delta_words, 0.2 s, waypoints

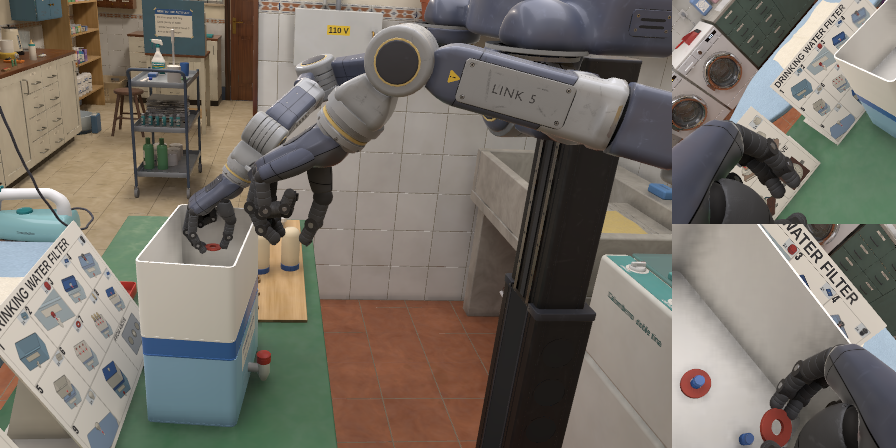R -211 479 1068, 5 100 8, -97 7 -23, 25, tips 15 27 124, 23 67 125, 6 67 125, -10 42 58, -22 41 52. L -36 269 647, 0 100 1, 97 0 -25, 20, tips 15 -30 124, 24 -65 126, 6 -65 126, -10 -40 66, -21 -39 59. Base. Camera 740, 2 37 93, 100 -6 0

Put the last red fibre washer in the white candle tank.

R down 6 away 1 tipaway 0 close 15t500507499i500499500m500496499r501500501l501499500 L right 0 open 1t500500500i500500500m500500500l500500500 B500500500
